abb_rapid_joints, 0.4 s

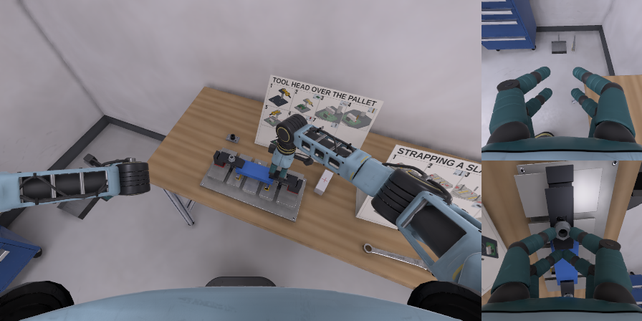R joints 47 21 -66 65 53 -79 -115, 508 -139 917, -4 1 -100, -90 44 4, 14, tips 18 -13 131, 19 17 131, -19 7 128, -19 -5 128. L joints 68 62 -109 118 24 -98 -133, 415 390 1029, 32 69 -65, 91 -42 0, 30, tips 18 23 131, 19 -23 131, -19 -23 131, -19 23 131. Torso joints 902. Base. Head 0 57. Camera 124 1 1588, 54 0 -84, 0 -100 0
T_ROB_R: MoveAbsJ [46.8,21.0,-65.7,64.8,53.5,-79.4,-115.4], vmax, fine, tool0;
T_ROB_R: g_MoveTo 14.0;
T_ROB_R: Set_thumb [18.2,-13.3,130.7];
T_ROB_R: Set_index [18.6,16.9,130.6];
T_ROB_R: Set_middle [-18.6,7.3,127.9];
T_ROB_R: Set_ring [-18.6,-5.3,127.7];
T_ROB_L: MoveAbsJ [68.4,62.0,-109.3,118.0,24.1,-98.1,-132.9], vmax, fine, tool0;
T_ROB_L: g_MoveTo 30.2;
T_ROB_L: Set_thumb [18.3,22.9,130.8];
T_ROB_L: Set_index [18.6,-23.5,130.6];
T_ROB_L: Set_middle [-18.6,-22.8,130.7];
T_ROB_L: Set_ring [-18.6,22.9,130.8];
Set_torso [901.7];
Set_base [0.0,0.0,0.0];
Set_head [0.0,57.2];

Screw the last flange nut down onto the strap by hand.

T_ROB_R: MoveAbsJ [40.8,21.2,-54.5,66.0,46.5,-80.6,-57.3], vmax, fine, tool0;
T_ROB_R: g_MoveTo 0.0;
T_ROB_R: Set_thumb [19.0,-8.4,129.6];
T_ROB_R: Set_index [18.6,9.1,128.6];
T_ROB_R: Set_middle [-18.6,7.8,129.2];
T_ROB_R: Set_ring [-18.6,-5.5,128.9];
T_ROB_L: MoveAbsJ [68.4,62.0,-109.3,118.1,24.1,-98.2,-132.9], vmax, fine, tool0;
T_ROB_L: g_MoveTo 30.0;
T_ROB_L: Set_index [18.6,-23.3,130.5];
T_ROB_L: Set_ring [-18.6,22.6,130.6];
Set_base [0.2,0.0,0.0];
